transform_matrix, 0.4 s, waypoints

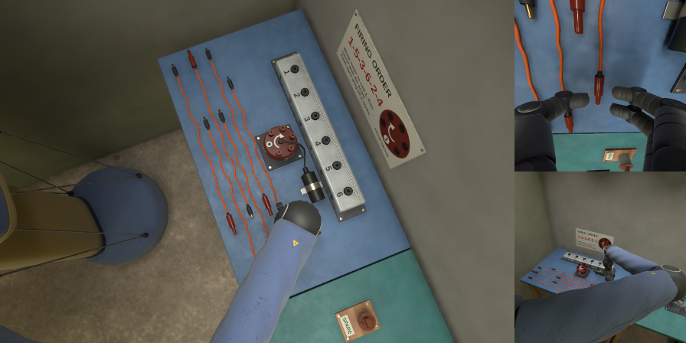R 742 -537 45, 4 -19 -98, 99 -13 7, 32, tips 0 -28 159, 15 27 160, -15 27 160. Base. Camera 651 -466 1121, 9 15 -98, 88 -48 0
matrix: 0.142 0.989 0.042 0.742 0.972 -0.132 -0.194 -0.537 -0.186 0.068 -0.980 0.045; gripper: 0.032; thumb: 0.000 -0.028 0.159; index: 0.015 0.027 0.160; middle: -0.015 0.027 0.160
base: 0.000 0.000 0.000

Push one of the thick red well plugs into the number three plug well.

matrix: 0.142 0.989 0.042 0.741 0.972 -0.132 -0.194 -0.534 -0.186 0.068 -0.980 0.047
base: 0.000 0.001 0.001
